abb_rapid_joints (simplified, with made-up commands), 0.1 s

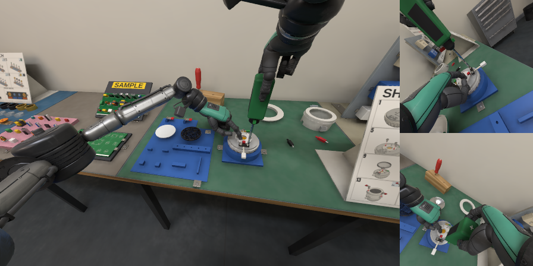R joints 131 36 -90 105 78 -89 76, 548 -69 1042, 2 3 -100, 99 -13 1, 36, tips 16 19 125, 24 70 125, 6 70 126, -10 43 56, -22 42 51. L joints 87 30 -70 73 112 -67 -58, 592 19 840, -1 -20 -98, 1 98 -20, 0, tips 33 -78 95, 29 -110 121, 5 -40 64, -10 -38 59, -22 -37 55. Torso joints 152. Base. Head 11 27. Camera 198 17 1198, 74 16 -66, 18 -98 -5
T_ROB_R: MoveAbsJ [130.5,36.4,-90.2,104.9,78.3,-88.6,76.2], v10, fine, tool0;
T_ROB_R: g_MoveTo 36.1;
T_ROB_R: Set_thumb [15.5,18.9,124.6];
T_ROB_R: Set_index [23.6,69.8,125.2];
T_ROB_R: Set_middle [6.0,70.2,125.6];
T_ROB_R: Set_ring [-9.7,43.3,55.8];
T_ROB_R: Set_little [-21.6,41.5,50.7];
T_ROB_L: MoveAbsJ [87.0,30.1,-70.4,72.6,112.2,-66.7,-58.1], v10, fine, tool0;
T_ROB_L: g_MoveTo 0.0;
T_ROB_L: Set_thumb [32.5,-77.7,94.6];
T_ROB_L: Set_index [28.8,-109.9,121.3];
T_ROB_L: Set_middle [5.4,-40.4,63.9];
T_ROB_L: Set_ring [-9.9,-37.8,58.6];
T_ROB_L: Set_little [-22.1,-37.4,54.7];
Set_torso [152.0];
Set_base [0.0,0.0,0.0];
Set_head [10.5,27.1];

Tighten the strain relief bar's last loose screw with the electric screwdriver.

T_ROB_R: MoveAbsJ [130.0,36.5,-90.5,105.1,77.7,-88.2,76.5], v30, fine, tool0;
T_ROB_R: g_MoveTo 21.2;
T_ROB_R: Set_thumb [17.6,49.8,115.7];
T_ROB_R: Set_index [22.6,55.0,121.4];
T_ROB_R: Set_middle [5.5,55.4,120.5];
T_ROB_R: Set_ring [-9.8,43.5,55.6];
T_ROB_R: Set_little [-21.5,41.2,51.3];
T_ROB_L: MoveAbsJ [87.1,29.8,-71.0,72.2,111.4,-66.9,-57.9], v40, fine, tool0;
T_ROB_L: Set_thumb [32.9,-77.8,94.9];
T_ROB_L: Set_index [27.8,-101.1,124.2];
T_ROB_L: Set_middle [5.4,-40.4,63.8];
T_ROB_L: Set_ring [-10.0,-37.2,58.4];
T_ROB_L: Set_little [-21.3,-37.2,54.9];
Set_head [10.4,27.1];
